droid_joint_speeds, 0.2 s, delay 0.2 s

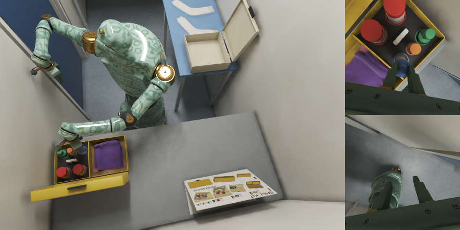R joints 118 97 -99 136 136 -120 96, 321 -395 164, 0 0 -100, -26 -97 0, 46. L joints 91 -7 -65 50 94 -111 64, 634 -48 148, 22 -8 -97, -40 -92 -1, 23. Torso joints 262. Base. Camera 654 485 1304, -36 -10 -93, -44 90 7

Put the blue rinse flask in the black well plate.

[0.00, -0.01, 0.00, 0.00, 0.00, 0.00, 0.01, 0.59, 0.00, 0.00, 0.00, 0.00, 0.00, 0.00, 0.00, 1.00, 0.000, 0.000, 0.000, 0.00]
